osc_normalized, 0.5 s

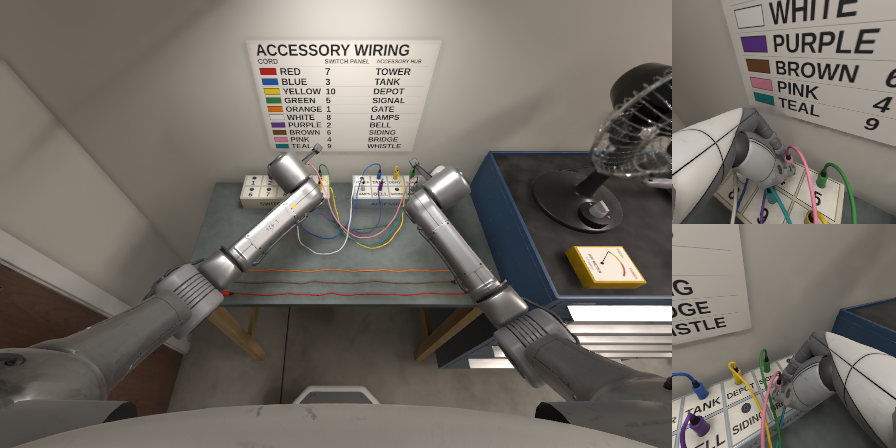R 717 -242 70, 37 34 -86, 69 -72 1, 0, tips 17 40 135, 17 62 136, 7 47 69, -11 45 63. L 765 106 70, 36 -35 -86, -70 -72 0, 0, tips 17 -41 134, 17 -63 136, 7 -48 69, -11 -46 63. Base. Head 0 54. Camera 125 0 703, 58 0 -81, 0 -100 0

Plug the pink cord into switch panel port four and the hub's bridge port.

[-0.038, -0.040, 0.144, 0.000, 0.000, 0.000, 0.89, -0.013, -0.097, 0.028, -0.016, 0.098, 0.027, -0.005, -0.008, 0.042, 0.000, -0.004, 0.026, -0.047, 0.041, 0.161, 0.000, 0.000, 0.000, 0.87, -0.012, 0.099, 0.022, -0.019, -0.094, 0.020, 0.000, 0.013, 0.058, 0.000, 0.013, 0.036, 0.000, 0.000, 0.000, 0.000, 0.000]
